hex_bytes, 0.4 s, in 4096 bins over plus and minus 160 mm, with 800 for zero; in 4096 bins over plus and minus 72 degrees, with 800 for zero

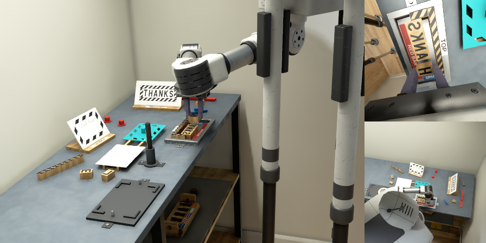R 4 625 1629, 0 100 -1, -94 0 34, 35. Base. Camera 681, -2 37 93, 100 6 0

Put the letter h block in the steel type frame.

8007F883A800800800CAF800800800
